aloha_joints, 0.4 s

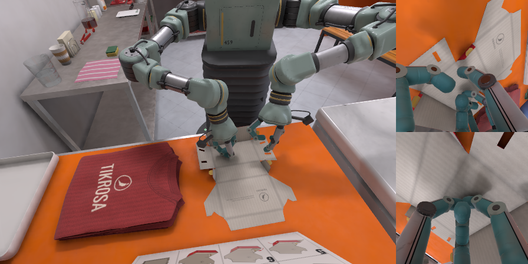R joints 86 24 -95 96 -123 77 34, 547 -23 16, 20 27 -94, -92 -28 -27, 6, tips 0 -5 142, 7 4 145, 17 -9 108. L joints 102 31 -112 114 -137 74 87, 544 93 58, 45 -12 -88, 87 28 41, 10, tips 0 0 146, 17 -9 108, -17 -10 108. Torso joints 273. Base. Camera 943 -43 571, -66 -14 -74, -12 99 -8
[1.775, 0.536, -1.949, 1.997, -2.388, 1.291, 1.520, 0.07, 0.000, 0.000, 0.146, 0.017, -0.009, 0.108, -0.017, -0.010, 0.108, 1.501, 0.423, -1.655, 1.679, -2.152, 1.352, 0.592, 0.04, 0.000, -0.005, 0.142, 0.007, 0.004, 0.145, 0.017, -0.009, 0.108, 0.273, 0.000, 0.000, 0.000]

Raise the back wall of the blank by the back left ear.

[1.763, 0.540, -1.896, 1.784, -2.043, 1.248, 1.214, 0.07, 0.000, 0.000, 0.147, 0.017, -0.009, 0.108, -0.016, -0.009, 0.109, 1.485, 0.417, -1.661, 1.667, -2.157, 1.342, 0.592, 0.09, 0.000, -0.004, 0.142, 0.017, 0.010, 0.151, 0.017, -0.009, 0.108, 0.273, 0.000, 0.000, 0.000]
